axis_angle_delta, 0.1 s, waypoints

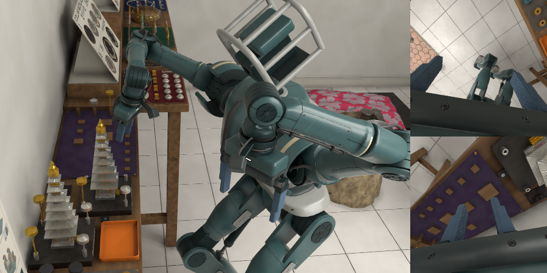R 387 -221 137, 17 -17 -97, 72 70 0, 38. L 323 382 337, 2 3 -100, 37 -93 -2, 110. Base. Camera 728 939 923, -40 -74 -55, -90 44 6

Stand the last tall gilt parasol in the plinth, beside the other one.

right position: -1.7 -10.5 0.0; rotation: 0.36 0.60 0.72 6.0
left position: 0.1 0.0 0.0; rotation: 0.98 0.17 0.02 0.3
base: 0.0 0.0 0.0
